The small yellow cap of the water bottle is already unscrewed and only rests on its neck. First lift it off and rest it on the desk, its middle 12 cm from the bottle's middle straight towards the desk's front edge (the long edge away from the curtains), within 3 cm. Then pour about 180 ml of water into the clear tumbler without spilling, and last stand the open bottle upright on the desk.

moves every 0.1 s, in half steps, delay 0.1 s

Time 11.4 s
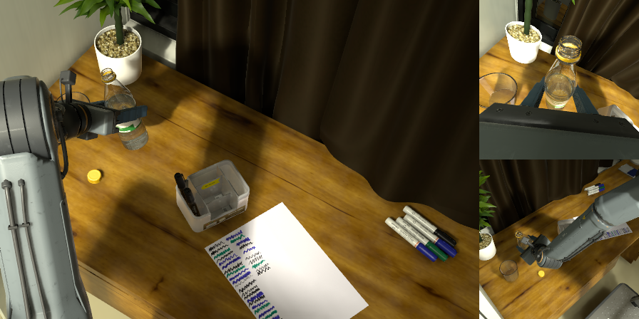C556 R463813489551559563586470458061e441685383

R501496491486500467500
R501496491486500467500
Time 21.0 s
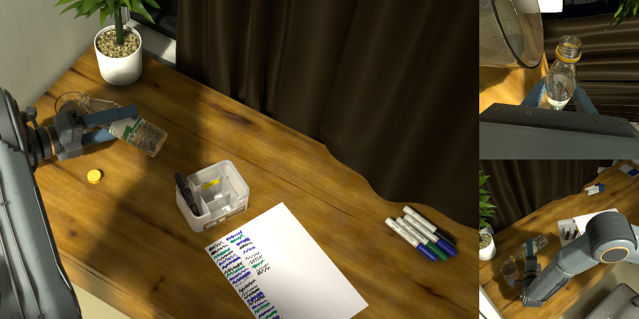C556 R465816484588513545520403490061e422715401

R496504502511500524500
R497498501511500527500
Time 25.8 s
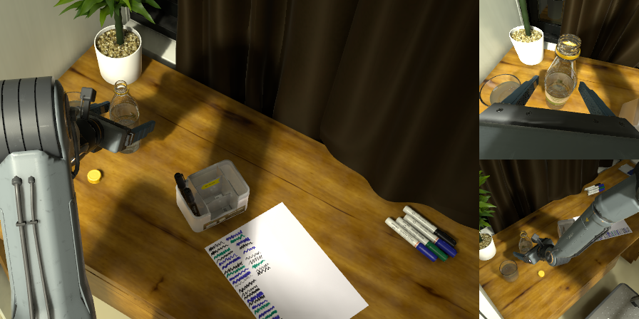C556 R461821488534562571590500456105e445685383

R466456428
R466446428
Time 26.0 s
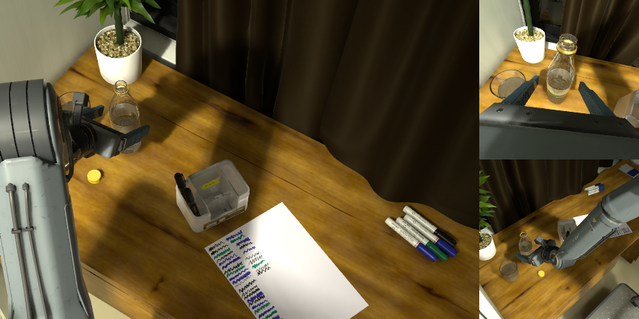C556 R457816479534561571590500456105e443679374

R468442431
R470442437
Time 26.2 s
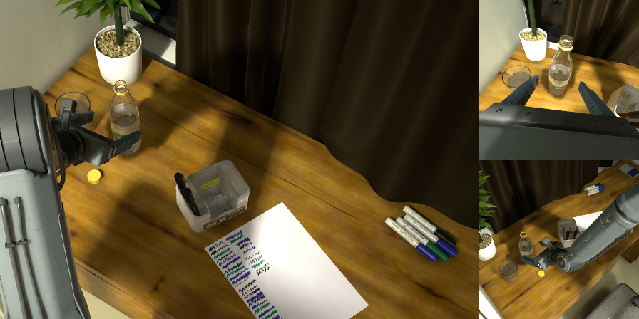C556 R454811473534561571590500456105e443676370

R475452450
R484464463
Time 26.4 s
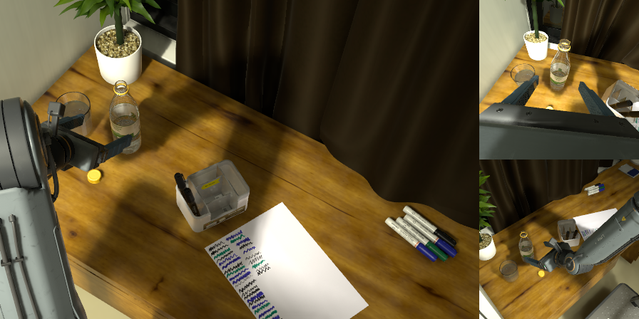C556 R450805467534561571590500456105e443671361

R492480480
R496490492
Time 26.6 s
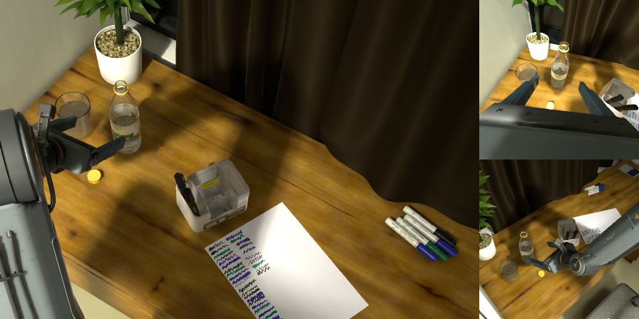C556 R448801462534561571590500456105e443669355

R498498499
hold
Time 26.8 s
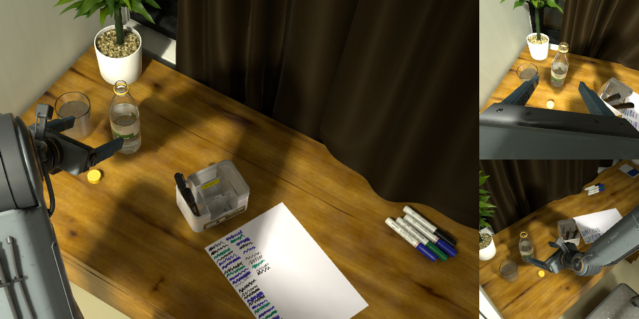C556 R448799461535561571590500456105e444668354

hold
hold
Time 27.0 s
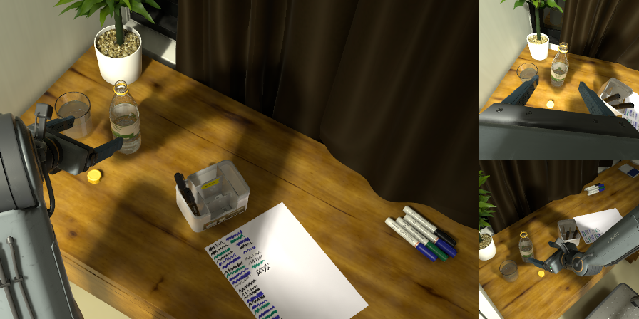C556 R448799461535561571590500456105e444668354

hold
hold
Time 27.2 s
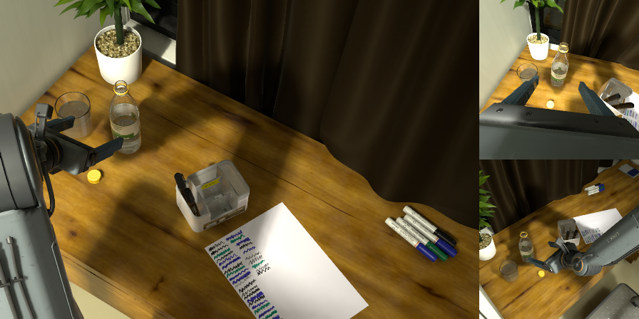C556 R448799461535561571590500456105e444668354

hold
hold
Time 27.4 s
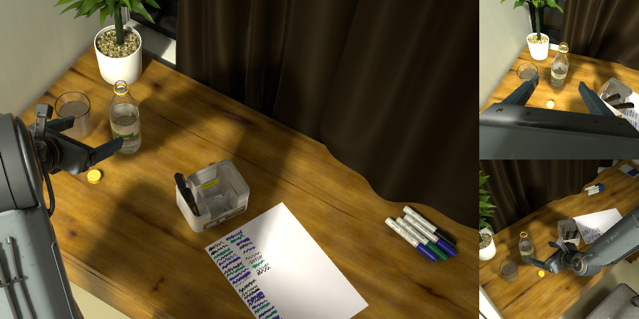C556 R448799461535561571590500456105e444668354

hold
hold
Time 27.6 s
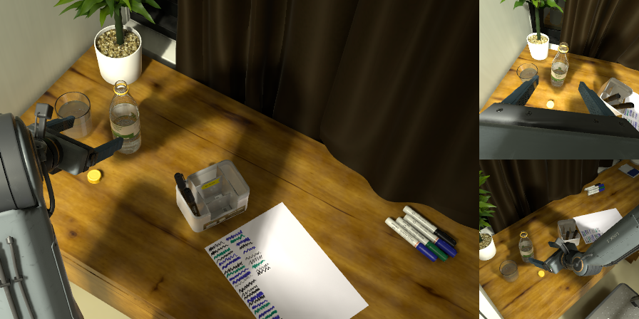C556 R448799461535561571590500456105e444668354

hold
hold
